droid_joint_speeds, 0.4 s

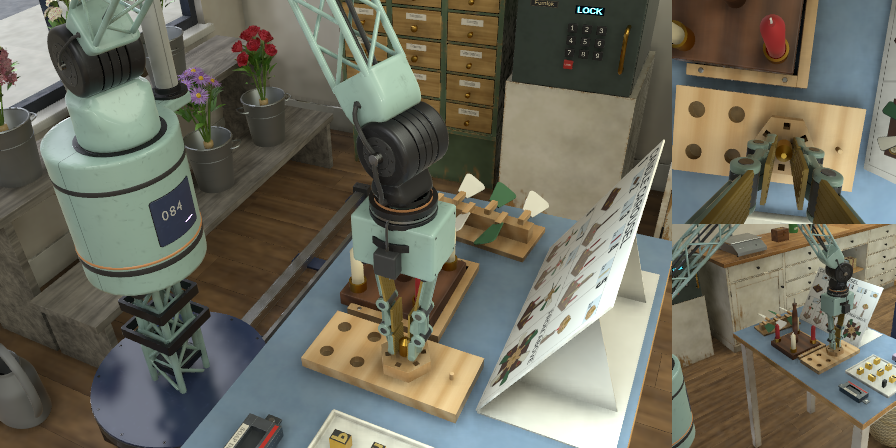R joints 15 44 102 0 34 75, 785 -200 910, -1 0 -100, 100 1 -1, 18. Torso joints 157. Camera 1117 -873 1666, -44 68 -58, 86 50 -7

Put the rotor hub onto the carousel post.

[-0.02, -0.13, 0.01, 0.00, 0.13, 0.02, 0.95, 0.000]
